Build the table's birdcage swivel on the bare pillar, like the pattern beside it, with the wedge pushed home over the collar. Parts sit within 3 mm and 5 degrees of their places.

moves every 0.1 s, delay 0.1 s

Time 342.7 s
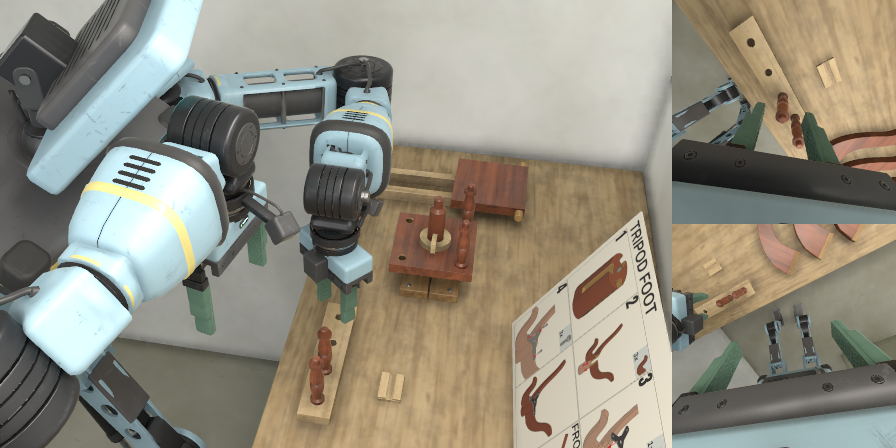C540 R465666417500600500460500409110e429626350 L493720461500600500560500420046e505672538

L491509494
hold
L500500500
hold
L501501500
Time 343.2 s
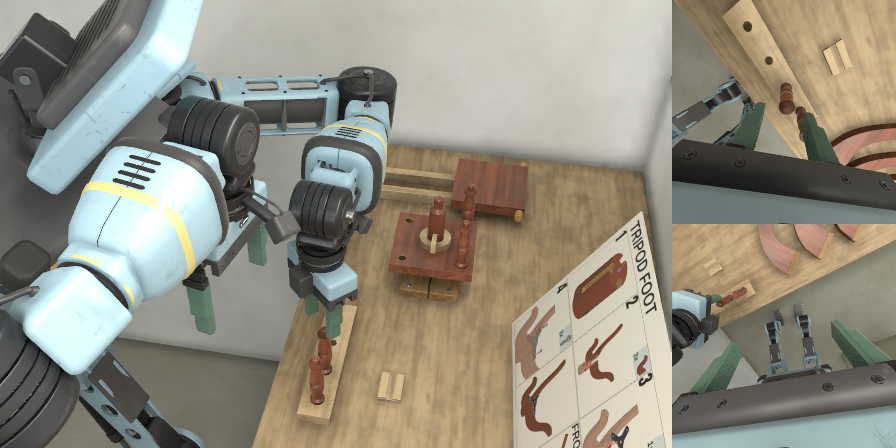C540 R465666417501600500460500409110e429626350 L489723458499600500557500418046e506675533

L501504499500500499500
L502509499
L501518499
L501525499499501500500
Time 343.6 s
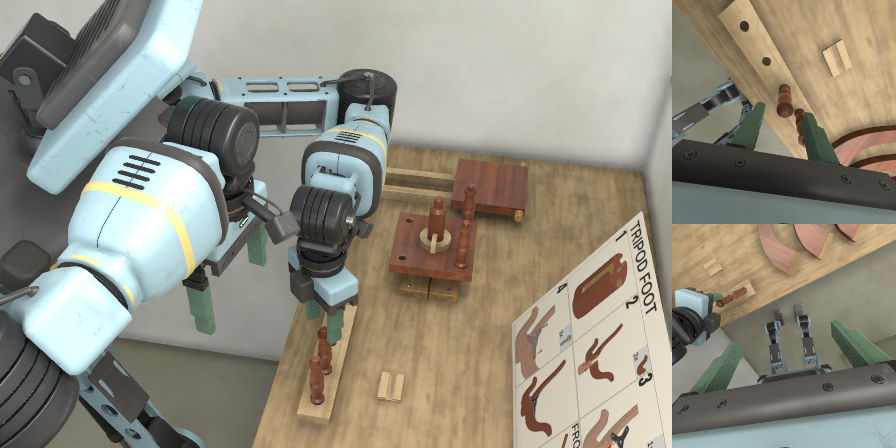C540 R465666417501600500460500409110e429626350 L490726458500600500557500418046e506676533

L500527499
L500526500e499510501
L500519500
L500512500
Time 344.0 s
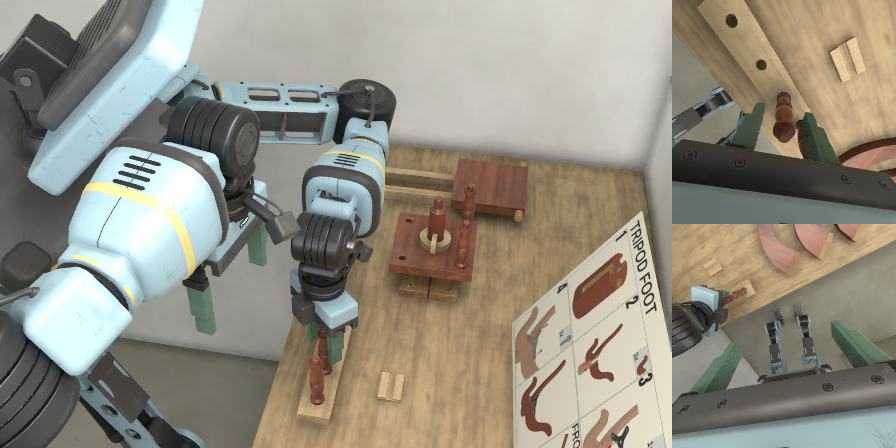C540 R465666417501600500460500409110e429626350 L490737458500600499556499417046e505681534

hold
L500502500
hold
L500500500500500500460
L500500500500500500460
